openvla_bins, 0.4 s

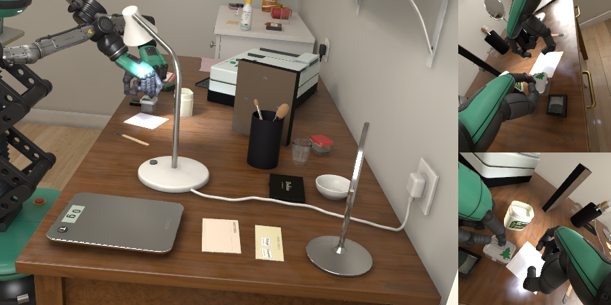R -246 -156 1453, -3 88 47, 99 8 -10, 19, tips 17 23 107, 17 71 108, 6 43 74, -10 40 66, -21 39 60. L -251 -193 1578, -7 94 33, -49 -32 81, 0, tips 33 -78 94, 29 -107 122, 6 -40 64, -10 -38 59, -22 -37 55. Base. Camera 529, 9 -91 -41

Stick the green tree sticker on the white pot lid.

128 128 128 128 128 128 51 128 128 128 128 128 128 128 128 128 128 128 128 128 128 128 130 121 123 128 128 128 0 128 128 128 128 127 128 128 128 128 128 128 128 128 128 128 128 128 128
